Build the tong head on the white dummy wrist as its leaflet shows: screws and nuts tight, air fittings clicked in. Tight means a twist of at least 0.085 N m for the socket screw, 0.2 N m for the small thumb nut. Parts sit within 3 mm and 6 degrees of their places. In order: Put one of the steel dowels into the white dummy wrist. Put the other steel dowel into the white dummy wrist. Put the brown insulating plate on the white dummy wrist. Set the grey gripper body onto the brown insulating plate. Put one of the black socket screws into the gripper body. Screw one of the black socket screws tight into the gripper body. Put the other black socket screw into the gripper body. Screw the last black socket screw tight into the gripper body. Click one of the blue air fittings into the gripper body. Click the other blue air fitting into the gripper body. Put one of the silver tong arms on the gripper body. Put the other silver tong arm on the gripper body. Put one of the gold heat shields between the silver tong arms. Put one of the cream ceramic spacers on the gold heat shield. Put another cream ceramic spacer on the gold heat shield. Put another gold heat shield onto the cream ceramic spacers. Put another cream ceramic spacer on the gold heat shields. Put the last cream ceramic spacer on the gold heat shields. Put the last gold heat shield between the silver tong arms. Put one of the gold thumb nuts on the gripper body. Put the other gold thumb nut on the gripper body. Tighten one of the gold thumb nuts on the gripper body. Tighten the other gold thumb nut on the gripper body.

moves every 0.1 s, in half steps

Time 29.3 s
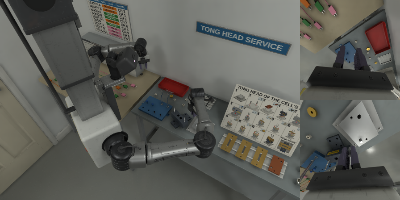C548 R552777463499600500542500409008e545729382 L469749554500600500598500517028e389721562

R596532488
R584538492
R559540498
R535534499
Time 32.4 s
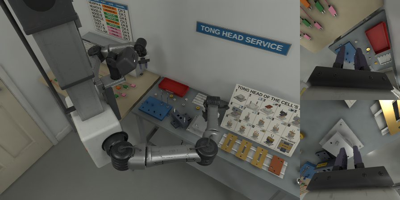C548 R570781449500600500543500410019e546731373 L469749554500600500598500517028e389721562

R520472393500498500540
R520476391498498500540e498480402
R520478391498498502540e492480404
R520480391500496502539e486486405
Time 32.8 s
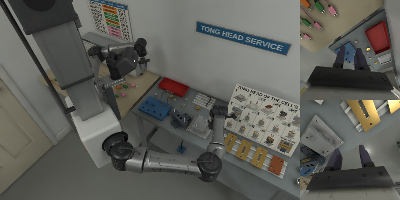C548 R574776427500600500545500411053e545727353 L468749554500600500598500517028e389721562

R522480391500496500500e483486410
R522484391 Le496496501
R521484389498496500500
R520482391
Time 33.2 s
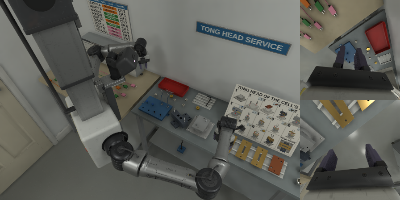C548 R578773407500600500547500412078e541724334 L469749554500600500598500517028e389721562

R520486391500496500500
R521486389500496500500
R521488389500496500500
R520488391500496500500
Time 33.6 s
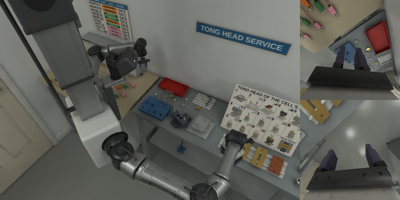C548 R583770382500600500550500413078e534723319 L469749554500600500598500517028e389721562

R520488391
R519488390500496500500
R521488389
R521490389498496500500
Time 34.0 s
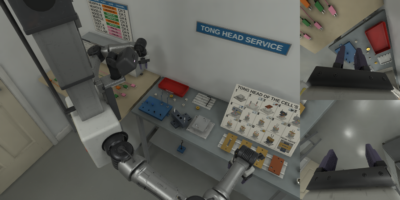C548 R587767359500600501552500414078e526722307 L468749554500600500598500517028e389721562

R522490391498496500500
R520492391500496500500
R519492390500496500500
R521492389
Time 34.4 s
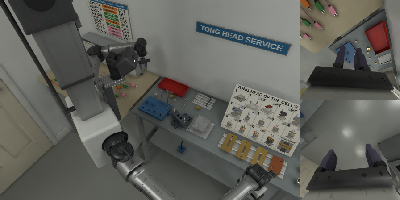C548 R592765336500600500554500416078e519721300 L468749554500600500598500517028e389721562

R521492389498498500500
R522494391500496500500
R521496389
R520500391
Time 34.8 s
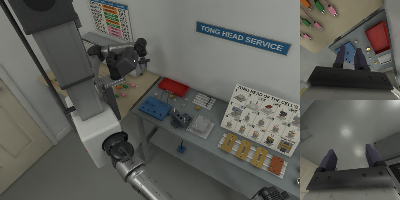C548 R596764313500600501556501417078e516721297 L468749554500600500598500517028e389721562

R519502390498498498500
R520506393
R519510400500498500500e520496516
R518516421500498500500
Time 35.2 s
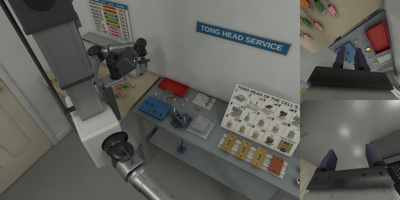C548 R600766292500600501557501418078e518721299 L468749554500600500598500517028e389721562

R513522446
R506522472
R502512489
hold
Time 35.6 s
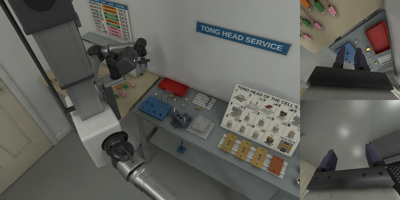C548 R601769286500600501558501418078e521721302 L468749554500600500598500517028e389720562

hold
hold
hold
B500500501
B506503510
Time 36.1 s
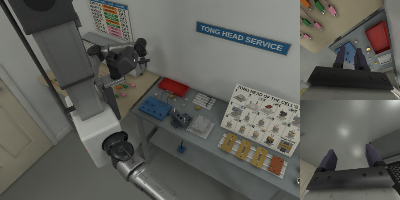C548 R601769286500600500558500418078e521721302 L468749554500600500598500517028e389720562

B516508525
B528514543
B538517558
B546518567
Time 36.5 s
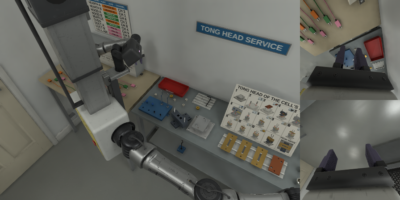C548 R624769323500600501568500427078e538721323 L457749571500600500595500530028e379720567

B548517570
B547515567
B541510558
B531506544
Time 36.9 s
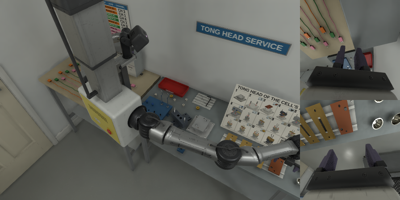C548 R648769373500600500579500439078e566721363 L442749589500600500589500545028e364720573

B518503527
hold
hold
hold
